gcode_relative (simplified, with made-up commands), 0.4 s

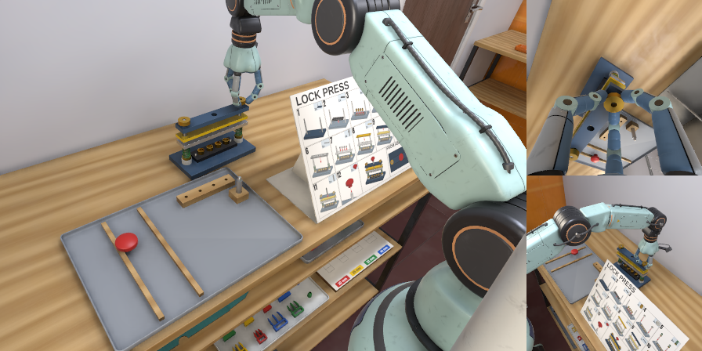R 667 -88 152, 0 0 -100, -99 -12 0, 24, tips 0 -20 146, 17 10 146, -17 10 146. Base. Camera -29 428 612, 57 -52 -64, -61 -79 9

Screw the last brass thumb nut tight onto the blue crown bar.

G91 G1 X0.4 Y0.7 Z-0.1 A0.0 B0.1 C-0.2 S30.9
M100 (thumb) 0.0 -12.8 3.8
M100 (index) 15.2 7.6 5.4
M100 (middle) -13.3 8.5 5.2
